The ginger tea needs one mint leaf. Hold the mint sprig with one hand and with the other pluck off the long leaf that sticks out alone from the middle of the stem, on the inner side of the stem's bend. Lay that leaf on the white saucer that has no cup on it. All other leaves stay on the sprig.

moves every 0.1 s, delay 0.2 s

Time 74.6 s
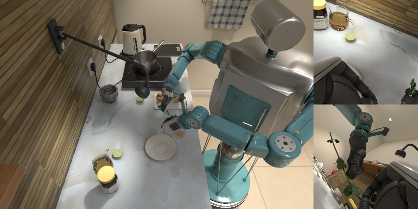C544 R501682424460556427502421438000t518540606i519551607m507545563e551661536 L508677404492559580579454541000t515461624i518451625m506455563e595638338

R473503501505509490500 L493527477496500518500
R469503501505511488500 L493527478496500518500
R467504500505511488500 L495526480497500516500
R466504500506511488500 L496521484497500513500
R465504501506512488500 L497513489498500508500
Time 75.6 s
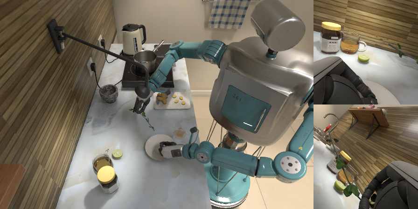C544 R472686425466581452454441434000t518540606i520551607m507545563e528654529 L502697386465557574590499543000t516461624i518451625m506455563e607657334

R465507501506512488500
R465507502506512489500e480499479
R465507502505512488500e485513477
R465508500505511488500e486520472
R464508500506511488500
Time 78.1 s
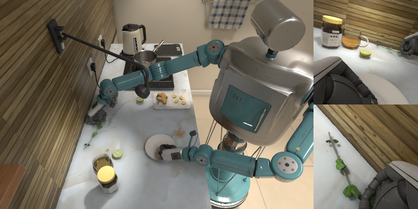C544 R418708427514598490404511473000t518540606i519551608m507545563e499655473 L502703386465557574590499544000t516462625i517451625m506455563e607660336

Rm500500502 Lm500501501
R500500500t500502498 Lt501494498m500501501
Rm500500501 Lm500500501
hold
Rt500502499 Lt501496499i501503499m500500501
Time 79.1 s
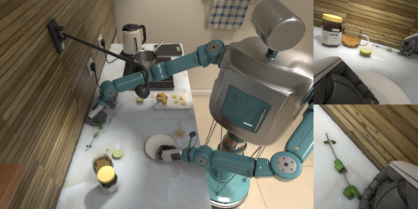C544 R418710427514599490404511473000t518539606i519552608m507544567e499655473 L502705386465557574590499544000t516463625i517450625m506456567e607660337

Rt500494500m500500502 Lt500505500i499494500m500500501
Rt500498500m500499505 Lt500510500i499487500m500500504
Lt500507499i498486500m500500506
Lt500503500m500500505
Lt500499500i500497499
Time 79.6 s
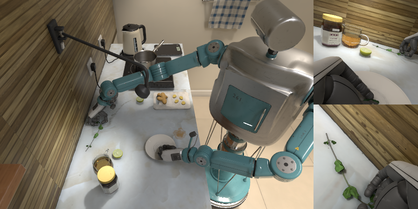C544 R418710427514599490404511473008t517530606i518563608m507544571e499655473 L502705386465557574590499544004t515469625i516443627m506456568e607660337

Lm500500502
hold
R500496500 L502496498
R500492500 L503491494
R500486500 L505484490
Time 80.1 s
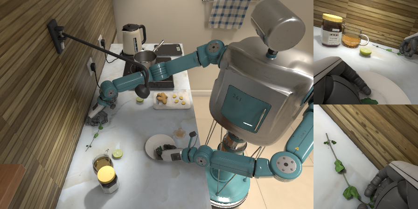C544 R418710427514599490404511473008t517530607i518563608m507543574e499655473 L502705386465557574590499544010t515471625i515435625m506456574e607660337

R501481500 L506479487
R505474501 L508471483
R510468503 L510465479
R516463505 L511462478
R520461506500500499500 L510463479
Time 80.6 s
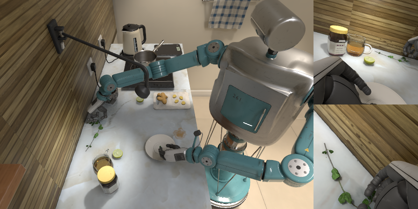C544 R420700428514599490404511473008t517530607i518563608m507543574e498654476 L505693379465557574590499544010t515471625i515435625m506456574e610654330

R522467507 L508469482e509468485
R521475506 L507477487
R514487504 L504487493
hold
R500500500
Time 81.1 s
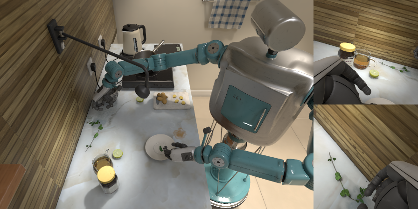C544 R430683431514599490404511473008t517530607i518563608m507543574e499651489 L510677370465557574590499544010t515471625i515435625m506456574e616639321

hold
L500500500
hold
hold
hold
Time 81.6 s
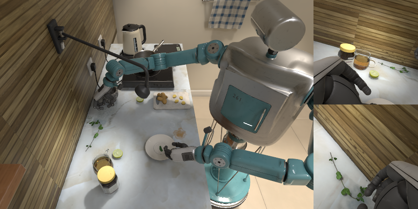C544 R431683431514598490404511473008t517530607i518563608m507543574e499651490 L510677370465557574590499544010t515471625i515435625m506456574e616638321

hold
hold
hold
hold
hold
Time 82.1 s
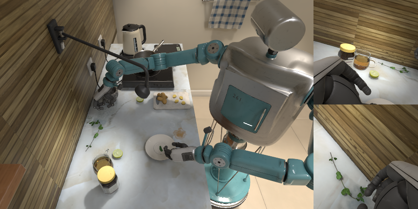C544 R431683431514598490404511473008t517530607i518563608m507543574e499651490 L510677370465557574590499544010t515471625i515435625m506456574e616638321

done
